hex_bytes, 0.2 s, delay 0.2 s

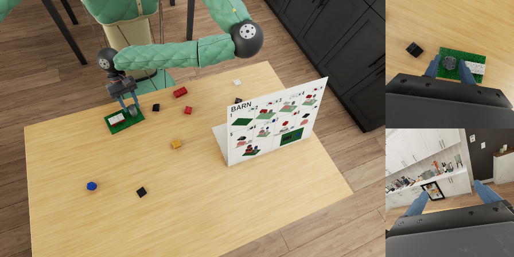R -386 180 214, 52 7 -85, -85 14 -51, 110. L -220 788 446, 27 84 -47, -87 0 -50, 44. Camera 857, 6 91 40, 100 -6 0

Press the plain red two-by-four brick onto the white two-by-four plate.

80080080080080080000093C68481F7FA7E57FD3BA
